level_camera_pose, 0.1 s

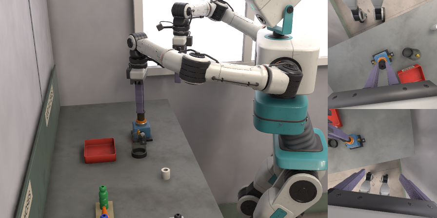R 64 549 1644, 0 100 0, 20 0 98, 128. L -94 626 1473, 0 100 0, -9 0 -100, 24. Camera 748, 0 39 92, 100 1 0
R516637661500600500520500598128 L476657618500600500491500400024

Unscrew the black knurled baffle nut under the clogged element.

L476656618500600500538500407000
